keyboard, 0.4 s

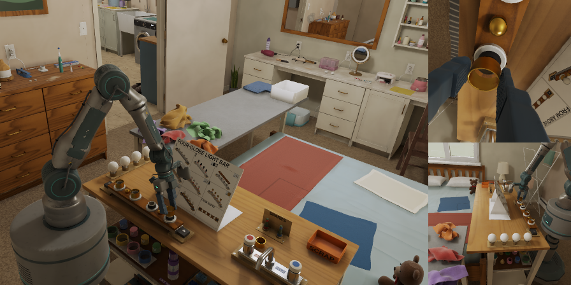R -111 963 1206, 23 96 -18, 62 0 78, 41. Base. Camera 1863, 3 46 89, 100 -7 0

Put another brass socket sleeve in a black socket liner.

> f12 x8
